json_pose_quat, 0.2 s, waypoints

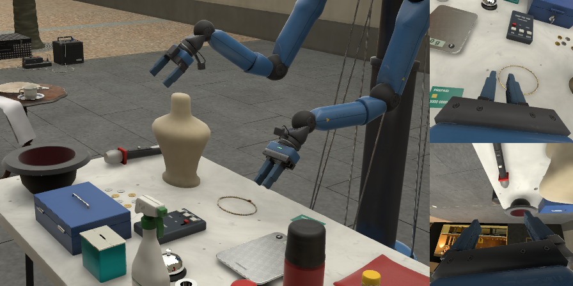R 672 -383 301, 70 -20 -69, 8 98 -19, 94. L 665 165 92, 74 5 -67, 7 -100 0, 25. Camera 1755 1366 762, -57 -75 -32, -80 60 1
{"right": {"position": [0.672, -0.383, 0.301], "rotation": [0.378, 0.001, 0.920, -0.106], "gripper": 0.094}, "left": {"position": [0.665, 0.165, 0.092], "rotation": [0.015, -0.914, -0.032, -0.403], "gripper": 0.025}}

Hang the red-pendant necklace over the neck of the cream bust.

{"right": {"position": [0.672, -0.384, 0.300]}, "left": {"position": [0.671, 0.166, 0.084]}}
